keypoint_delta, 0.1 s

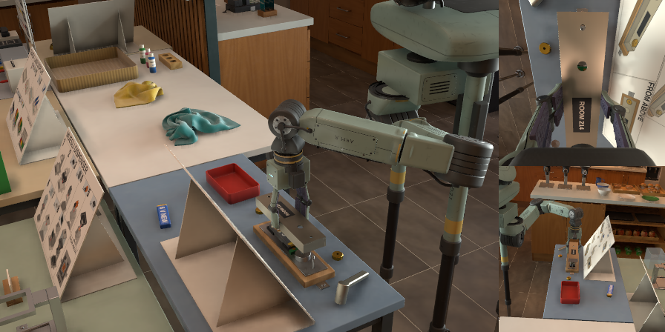R 63 722 1091, 0 100 0, -89 0 -45, 57. Base. Camera 1621, -2 47 88, 100 4 0

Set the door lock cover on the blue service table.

R477481536492500496506500503
